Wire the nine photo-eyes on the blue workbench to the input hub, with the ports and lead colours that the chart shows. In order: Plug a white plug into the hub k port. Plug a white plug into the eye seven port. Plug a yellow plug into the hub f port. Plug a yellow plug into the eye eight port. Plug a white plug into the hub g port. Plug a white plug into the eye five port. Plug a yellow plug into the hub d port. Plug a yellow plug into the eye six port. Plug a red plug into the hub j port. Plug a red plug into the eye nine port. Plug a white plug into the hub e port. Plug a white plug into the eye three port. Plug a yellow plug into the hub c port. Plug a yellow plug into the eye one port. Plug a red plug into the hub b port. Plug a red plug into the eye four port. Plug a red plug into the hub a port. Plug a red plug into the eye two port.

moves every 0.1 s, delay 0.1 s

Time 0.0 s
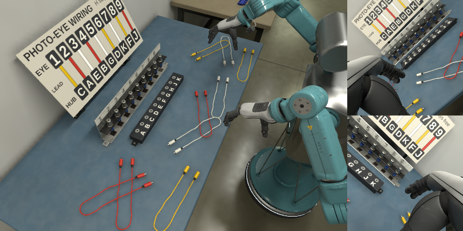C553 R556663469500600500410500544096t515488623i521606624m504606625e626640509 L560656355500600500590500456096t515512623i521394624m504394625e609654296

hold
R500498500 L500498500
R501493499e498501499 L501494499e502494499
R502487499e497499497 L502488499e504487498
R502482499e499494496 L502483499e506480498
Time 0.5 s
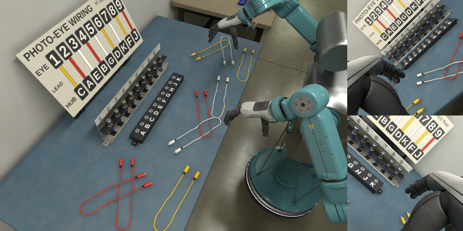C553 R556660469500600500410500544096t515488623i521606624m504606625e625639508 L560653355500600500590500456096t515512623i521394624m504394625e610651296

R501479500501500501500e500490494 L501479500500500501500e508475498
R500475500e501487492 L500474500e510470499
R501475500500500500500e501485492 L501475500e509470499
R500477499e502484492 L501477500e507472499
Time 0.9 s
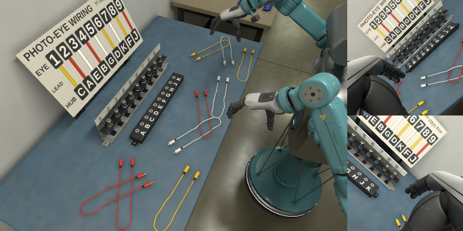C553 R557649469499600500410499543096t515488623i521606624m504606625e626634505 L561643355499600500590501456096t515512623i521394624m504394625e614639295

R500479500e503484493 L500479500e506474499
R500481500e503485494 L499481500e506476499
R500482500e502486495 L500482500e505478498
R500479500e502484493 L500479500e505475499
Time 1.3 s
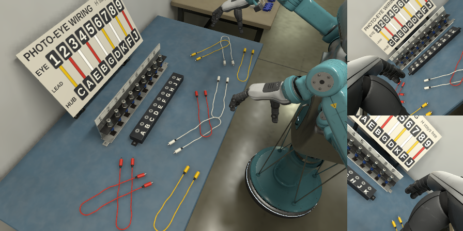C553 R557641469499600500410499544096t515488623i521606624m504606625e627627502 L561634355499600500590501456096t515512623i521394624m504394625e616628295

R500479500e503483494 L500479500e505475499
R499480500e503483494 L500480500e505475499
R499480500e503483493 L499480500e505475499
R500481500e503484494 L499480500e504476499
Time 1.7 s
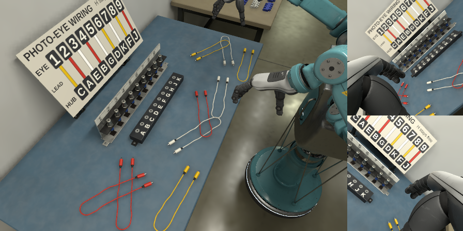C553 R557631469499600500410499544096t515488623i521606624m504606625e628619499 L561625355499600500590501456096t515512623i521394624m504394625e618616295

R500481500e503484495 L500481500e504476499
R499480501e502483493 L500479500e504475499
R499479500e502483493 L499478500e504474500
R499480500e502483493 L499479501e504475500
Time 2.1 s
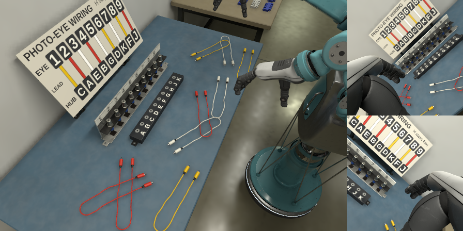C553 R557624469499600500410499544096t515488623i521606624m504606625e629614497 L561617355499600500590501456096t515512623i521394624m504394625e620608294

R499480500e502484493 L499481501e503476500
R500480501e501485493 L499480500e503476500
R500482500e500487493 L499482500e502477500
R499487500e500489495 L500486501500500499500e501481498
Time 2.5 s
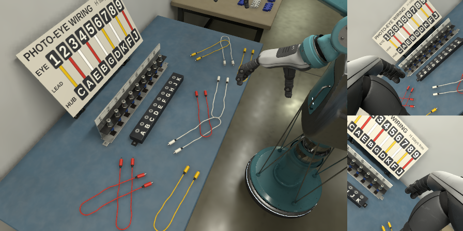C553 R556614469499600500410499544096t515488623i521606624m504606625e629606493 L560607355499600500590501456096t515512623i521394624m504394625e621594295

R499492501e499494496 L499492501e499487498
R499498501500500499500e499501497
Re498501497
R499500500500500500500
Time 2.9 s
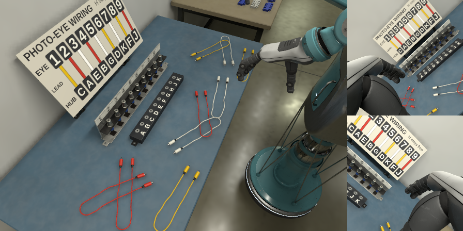C553 R556613469500600500410500544096t515488623i521606624m504606625e629604492 L560606355500600500590500456096t515512623i521394624m504394625e621591294

hold
R501499500
hold
Li499500500m500507500
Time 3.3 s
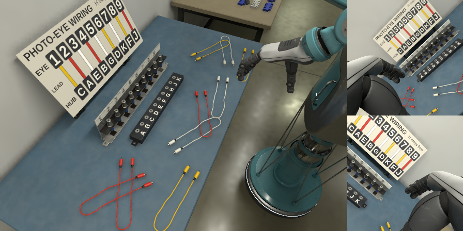C553 R556612469500600500410500543096t515488623i521606624m504606625e629605492 L560605355500600500590500456096t515512623i521394624m504394625e621591294

Li497500500m500533494
Li495500500m501555473
Li495500500m502549457
Lm502526462
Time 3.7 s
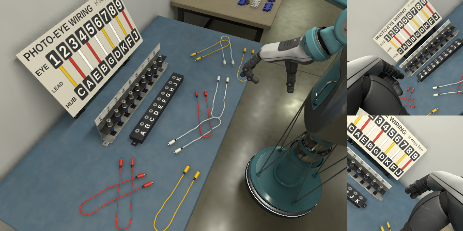C553 R556612469500600500410500543096t515488623i521606624m504606625e629605492 L560605355500600500590500456075t515512623i516395624m505449599e621591294

Lm501508479
hold
Lm500501494
Lm500500496
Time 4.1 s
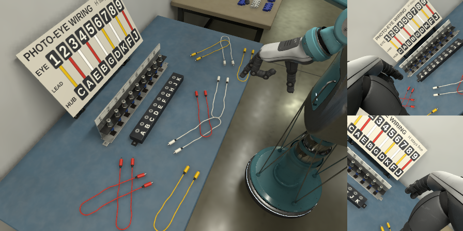C553 R556612469500600500410500543096t515488623i521606624m504606625e629604492 L560605355500600500590500456071t515512623i515395624m506457577e621591294

hold
Ri499500500m500495500
Ri497500500m500471496
Ri495500500m501447477
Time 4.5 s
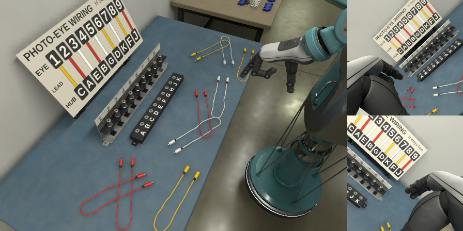C553 R556612469500600500410500543096t515488623i520606624m504595625e629604492 L560605355500600500590500456072t515512623i515395624m506457574e621591294

Rm502449460
Ri497500500m502470456
hold
hold
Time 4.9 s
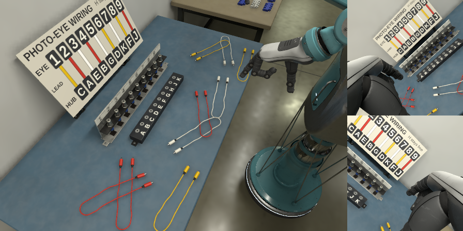C553 R556612469500600500410500543071t515488623i515605624m506544578e629604492 L560605355500600500590500456072t515512623i515395624m506457574e621591294

hold
Rm500500499
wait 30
L500508502500503500500t500499500i500504501
L500518505500507500500t500494502i500512502
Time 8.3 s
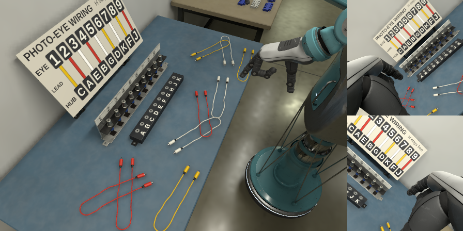C553 R556612469500600500410500543072t515488623i515605624m506544575e629604492 L560605355500600500590500456071t515512623i515395624m506457574e621592294

L499531509500512500500t500489501i500516498
L499542512500516500500t500486500i500514494
L500548513500517500500t500489497i500511487
L500548513500517500500t500491493i501511485
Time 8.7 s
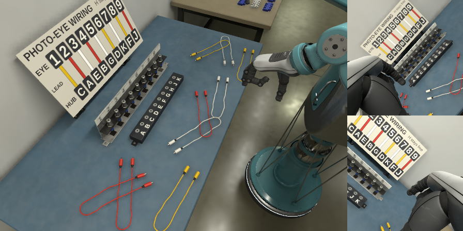C553 R556612469500600500410500543072t515488623i515605624m506544575e629604492 L560621360500600500579500439048t515499624i515414620m506457574e613608291

L500545513500516500500t500489486i501510489e463576512
L500542513500514500500t500490485i501510495
L500544513500513500500t501489489
L501547513500514500500t501489495i501505500
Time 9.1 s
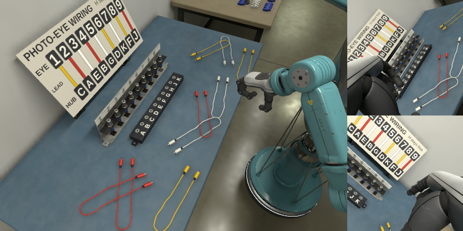C553 R556612469500600500410500544072t515488623i515605624m506544575e629605492 L559640365500600501564501423028t516485609i517428607m506457574e601639297

L501548513500515500500t501493499i500500501
L500549514499515500500t500497499i501507498m500500498
L500549514499514500500t500502500i500502500m501500500
L500547514500513500500t500499500
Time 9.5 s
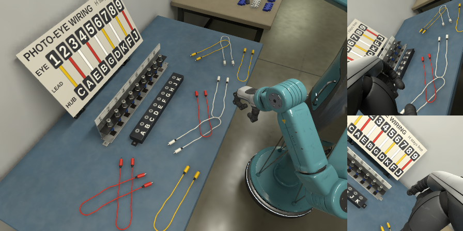C553 R556612469500600500410500543072t515488623i515605624m506544575e629604492 L560661371500600500545500411017t517477606i517433607m506457573e603655301

L500539511500510500500t500498500i500502500m500500501
L500528508500507500500t501490497i502510496m500500498
L500516505500504500500t500498500i500499500m499500500
L500506502t500500501m500500501
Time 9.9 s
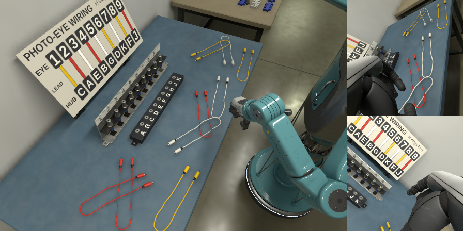C553 R556612469500600500410500543072t515488623i515605624m506544575e629604492 L560675375500600500533500406012t517474606i518437606m506457574e605660303

hold
hold
hold
B504502500
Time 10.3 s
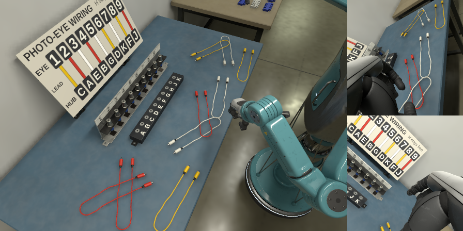C553 R556612469500600500410500543072t515488623i515605624m506544575e629604492 L560677376500600500532500405014t517474607i517432607m506457574e605661303

B515507500
B528513500
B540518501
B547522501
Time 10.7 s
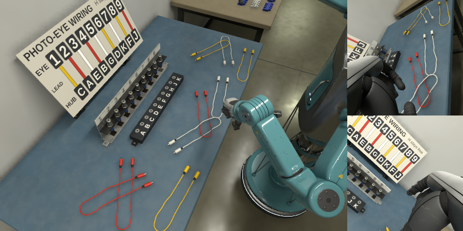C553 R544612469500600500410500543072t515488623i515605624m506544575e617605492 L548677376500600500532500405014t517474607i517432607m506457575e593661303

B550523501
B548522500
B542520500
B532515500
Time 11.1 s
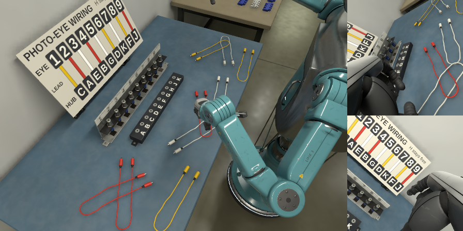C553 R519612469500600500410500543072t515488623i515605624m506544575e593605492 L523677376500600500532500405014t517474607i517432607m506457575e570661304

B519509501
B507503501
hold
hold
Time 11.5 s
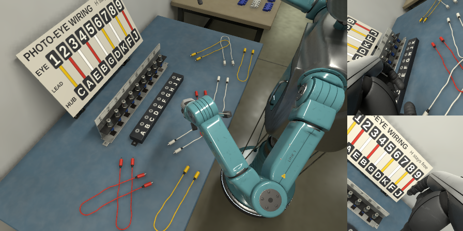C553 R514612469500600500410500543072t515488623i515605624m506544575e587604492 L518677376500600500532500405014t517474607i517432607m506457575e564661304

hold
hold
hold
hold
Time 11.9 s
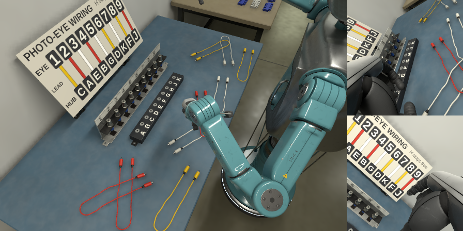C553 R514612469500600500410500543072t515488623i515605624m506544575e587605492 L518677376500600500532500405014t517474607i517432607m506457575e564661304

R505507504499499501500t500504501i500492501e503506513
R511515508497498501500t500507501i500490501e509511527
R518526515495497502500t500512501i500487499e517516543
R524535520493496503500t500512500i500486491e523529550
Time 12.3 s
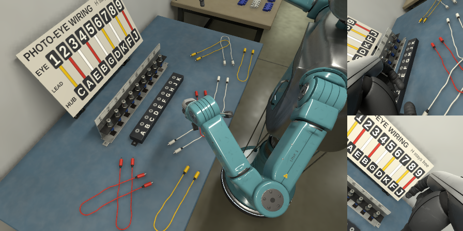C553 R519619472498600496409499541058t515496624i515594625m506544575e591609503 L518677376500600500532500405014t517474607i517432607m506457575e564661304

R527538522492495503500t500511495i500486484e526538548
R530538521491495502500t500511488i501489485e530540543
R529541521492495501500t500512484i501490492
R527539522493495502500t500510487i501490498
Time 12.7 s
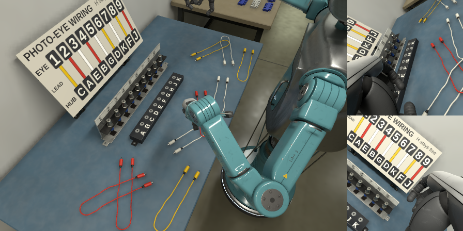C553 R531635481494599485406500534033t516512614i516576608m506544575e604626522 L518677376500600500532500405014t517474607i517432607m506457575e564661304

R528540522493496502500t501511493i501495500
R528540522493496502500t501510497i500495499
R528540521493496501500t501504499
R528540521493496501500t500501500i500498500
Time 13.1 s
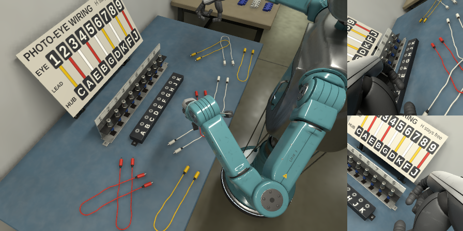C553 R543653490492596474404500528017t517524606i517568607m506544575e623641533 L518677376500600500532500405014t517474607i517432607m506457575e564661304

R527539521493496501500
R527539522493496501500t500503500
R528540522493496501500t501503499i501496499m500500499e556506508
R528541521493495502500t500501500i500499500m499500500e554500505
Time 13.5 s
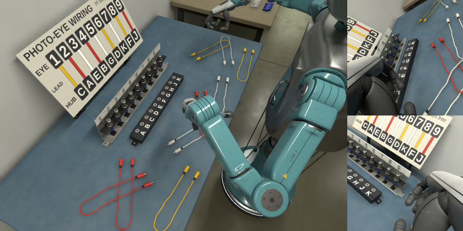C553 R555670499492593464403500522015t517525606i517567608m506544574e647647538 L518677376500600500532500405014t517474607i517432607m506457575e564661304

R527540522493496502500t500502499i500498499m500500499e550495503
R527540522493496501500t500501500i500502500m500500501e542494500
R527540522494496501500
R527540521494497501500
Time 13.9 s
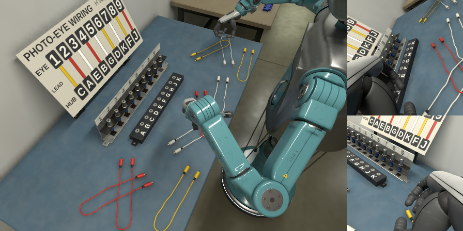C553 R567687508492589454401500516014t517527606i518567607m506544575e666645539 L518677376500600500532500405014t517474607i517432607m506457575e564661304

R528540521494497500500
R528540521494496500500m500500499
R527540521495496501500
R525537520495497501500
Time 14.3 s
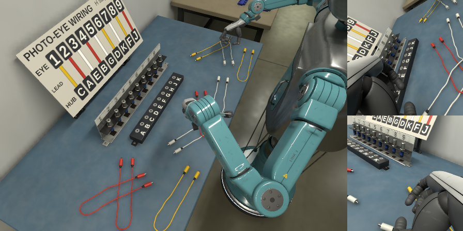C553 R579705517494584446401500511014t517527606i518568607m506544574e674644537 L518677376500600500532500405014t517474607i517432607m506457575e564661304

R520529515496498500500
R514520510498498500500
R506510505
R502503501
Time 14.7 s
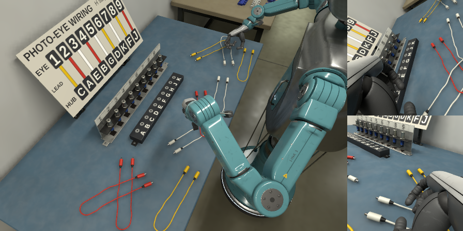C553 R585714522495582443400500509014t517527606i518568607m506544574e676647536 L518677376500600500532500405014t517474607i517432607m506457575e564661304

hold
hold
R499502495500499500500
R498506489500498500500
R497511482500497500500
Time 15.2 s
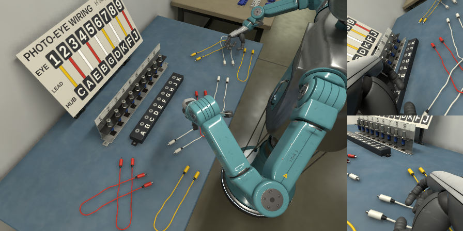C553 R585715519496582443400500507014t517527606i518568607m506544574e675648536 L518677376500600500532500405014t517474607i517432607m506457575e564661304

R497515477500496500500
R497517477500496500500
R498517480500497500500
R499515486
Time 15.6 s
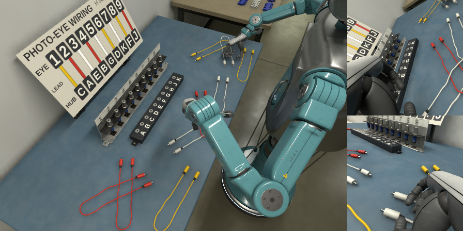C553 R584722510499582443400500502014t517527606i518568607m506544574e673654534 L518677376500600500532500405014t517474607i517432607m506457575e564661304

R500513492
R500509497
R500505499
hold
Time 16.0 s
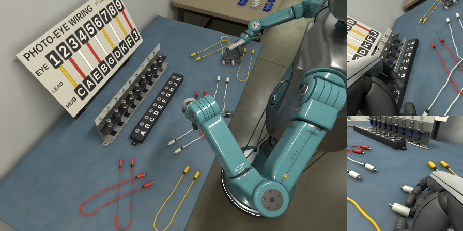C553 R584726508499582443400500501014t517527606i518568607m506544574e673657533 L518677376500600500532500405014t517474607i517432607m506457575e564661304

Rm500500501
hold
hold
hold
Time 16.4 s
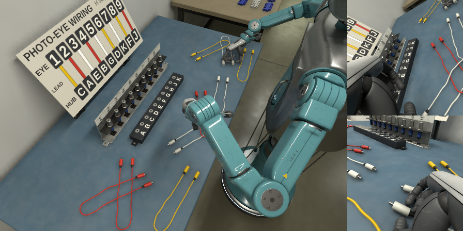C553 R584726508499582443400500501014t517527606i518568607m506543574e673657533 L518677376500600500532500405014t517474607i517432607m506457575e564661304

Rt500499501
hold
hold
R501500500t500505500i500495500
hold
